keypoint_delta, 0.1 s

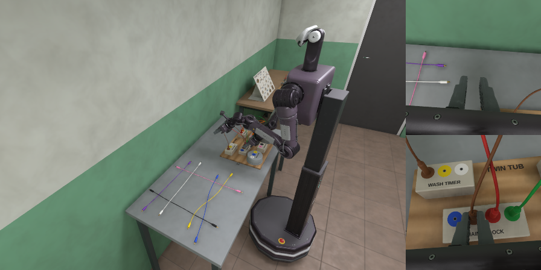R 281 1032 1373, -54 78 33, 52 0 85, 11. L 58 842 1297, -63 68 38, 52 1 85, 19. Base. Camera 1095, -2 56 83, 100 4 0

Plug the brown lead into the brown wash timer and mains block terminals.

R500511501507503503502503495 L499500500501501500501501500 B500500500
